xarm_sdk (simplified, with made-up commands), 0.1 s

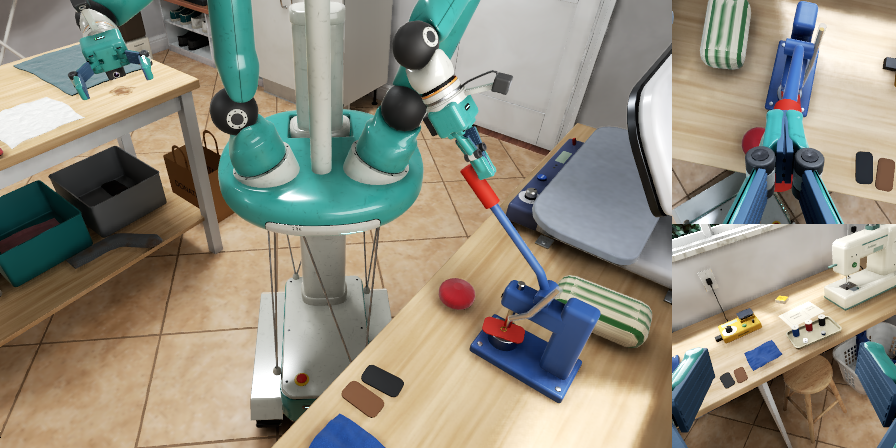R 311 -341 499, 91 39 -17, 36 -92 -15, 96. L 425 273 387, 34 53 -78, 85 -53 0, 0. Camera 1116 -3 858, -76 3 -64, 4 100 0
right.set_servo_cartesian([311.2, -340.6, 499.1, -138.8, -77.3, -18.8])
right.set_gripper_position(850)
left.set_servo_cartesian([425.2, 273.4, 387.5, 179.8, -38.7, 57.9])
left.set_gripper_position(0)

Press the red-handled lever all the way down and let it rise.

right.set_servo_cartesian([311.2, -340.7, 498.5, -138.7, -77.2, -18.9])
left.set_servo_cartesian([452.7, 305.4, 419.3, 180.0, -40.9, 57.7])
